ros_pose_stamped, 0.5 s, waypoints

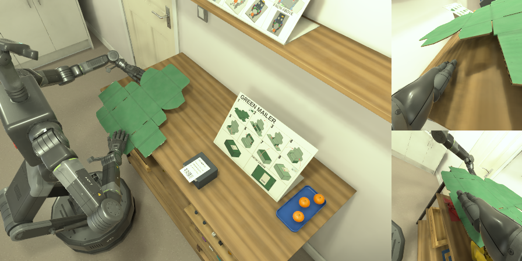R 270 -108 761, 15 31 -94, 51 79 34, 29, tips 55 104 74, 26 143 97, 4 154 102, -17 144 98, -40 122 86. L 604 262 785, 15 -25 -96, -51 81 -29, 29, tips 55 -104 74, 27 -143 97, 5 -154 102, -17 -145 97, -39 -121 88. Base. Camera 111 -1014 1932, 38 51 -78, 80 -60 0
right_pose: {position: {x: 0.2695, y: -0.1082, z: 0.7606}, orientation: {x: 0.277, y: 0.945, z: 0.171, w: 0.031}}
right_gripper: {position: 0.0292}
right_thumb: {thumb_x: 0.0550, thumb_y: 0.1042, thumb_z: 0.0741}
right_index: {index_x: 0.0265, index_y: 0.1434, index_z: 0.0972}
right_middle: {middle_x: 0.0041, middle_y: 0.1535, middle_z: 0.1020}
right_ring: {ring_x: -0.0174, ring_y: 0.1442, ring_z: 0.0977}
right_little: {little_x: -0.0397, little_y: 0.1219, little_z: 0.0856}
left_pose: {position: {x: 0.6043, y: 0.2620, z: 0.7853}, orientation: {x: -0.275, y: 0.950, z: -0.142, w: 0.039}}
left_gripper: {position: 0.0291}
left_thumb: {thumb_x: 0.0551, thumb_y: -0.1042, thumb_z: 0.0741}
left_index: {index_x: 0.0269, index_y: -0.1432, index_z: 0.0971}
left_middle: {middle_x: 0.0046, middle_y: -0.1535, middle_z: 0.1019}
left_ring: {ring_x: -0.0174, ring_y: -0.1448, ring_z: 0.0975}
left_little: {little_x: -0.0392, little_y: -0.1208, little_z: 0.0880}
base: {forward: 0.0000, left: 0.0000, turn_left: 0.000}

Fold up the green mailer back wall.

right_pose: {position: {x: 0.2696, y: -0.1085, z: 0.7687}, orientation: {x: 0.278, y: 0.945, z: 0.169, w: 0.029}}
right_gripper: {position: 0.0291}
right_thumb: {thumb_x: 0.0551, thumb_y: 0.1042, thumb_z: 0.0740}
right_middle: {middle_x: 0.0043, middle_y: 0.1526, middle_z: 0.1023}
right_ring: {ring_x: -0.0183, ring_y: 0.1404, ring_z: 0.1015}
right_little: {little_x: -0.0397, little_y: 0.1227, little_z: 0.0847}
left_pose: {position: {x: 0.5884, y: 0.1882, z: 0.7861}, orientation: {x: -0.275, y: 0.950, z: -0.143, w: 0.039}}
left_gripper: {position: 0.0285}
left_thumb: {thumb_x: 0.0551, thumb_y: -0.1043, thumb_z: 0.0741}
left_index: {index_x: 0.0270, index_y: -0.1432, index_z: 0.0970}
left_ring: {ring_x: -0.0176, ring_y: -0.1444, ring_z: 0.0976}
left_little: {little_x: -0.0398, little_y: -0.1230, little_z: 0.0850}
